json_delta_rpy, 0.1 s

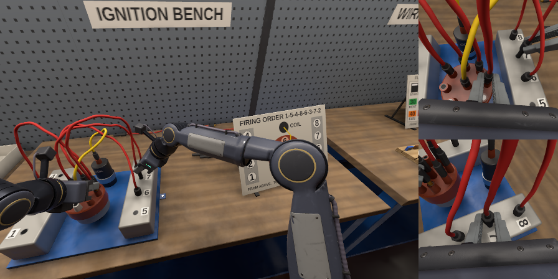R 482 252 993, 9 70 -71, 99 -13 0, 19. L 375 350 1026, 71 0 -71, -1 -100 0, 14. Base. Camera 59 3 1434, 80 1 -60, 1 -100 0

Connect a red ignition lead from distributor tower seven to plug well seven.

{"right": {"position": {"x": -0.1, "y": -0.2, "z": -2.1}, "grip": 0.00}, "left": {"position": {"x": -0.1, "y": 0.0, "z": -1.3}, "grip": 0.00}}
